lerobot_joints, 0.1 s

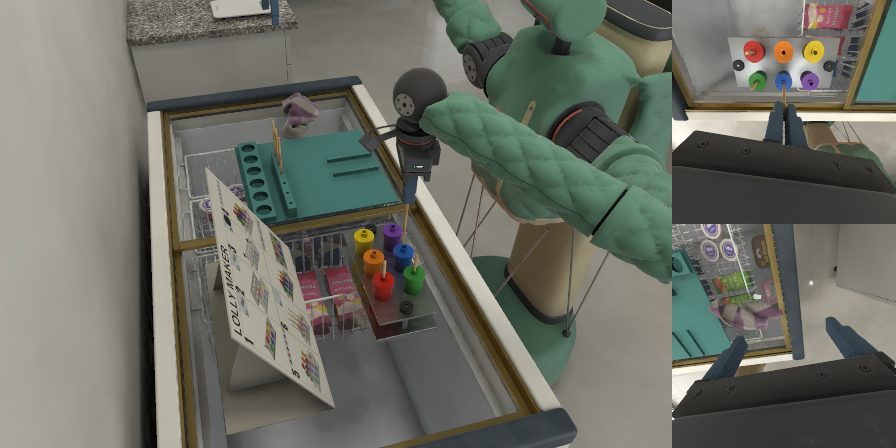R joints -11 117 24 103 119 -94 23, 631 -555 273, 0 0 -100, 0 -100 0, 110. L joints 127 63 -100 122 -64 100 -136, 576 294 239, 0 0 -100, -29 -96 0, 5. Torso joints 475. Base. Camera 967 1026 906, -24 -70 -67, -95 32 0
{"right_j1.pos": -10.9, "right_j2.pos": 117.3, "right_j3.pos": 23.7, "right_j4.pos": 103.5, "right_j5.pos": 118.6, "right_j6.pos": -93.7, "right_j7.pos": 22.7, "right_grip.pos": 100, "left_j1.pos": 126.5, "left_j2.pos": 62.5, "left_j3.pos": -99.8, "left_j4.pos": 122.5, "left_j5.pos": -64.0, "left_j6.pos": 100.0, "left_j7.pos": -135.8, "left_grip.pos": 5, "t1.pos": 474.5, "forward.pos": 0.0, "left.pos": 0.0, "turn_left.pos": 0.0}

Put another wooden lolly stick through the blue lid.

{"right_j1.pos": -10.9, "right_j2.pos": 117.3, "right_j3.pos": 23.7, "right_j4.pos": 103.5, "right_j5.pos": 118.7, "right_j6.pos": -93.7, "right_j7.pos": 22.7, "right_grip.pos": 100, "left_j1.pos": 125.5, "left_j2.pos": 63.1, "left_j3.pos": -100.0, "left_j4.pos": 123.6, "left_j5.pos": -65.0, "left_j6.pos": 99.1, "left_j7.pos": -135.5, "left_grip.pos": 0, "t1.pos": 474.4, "forward.pos": 0.0, "left.pos": 0.0, "turn_left.pos": 0.0}
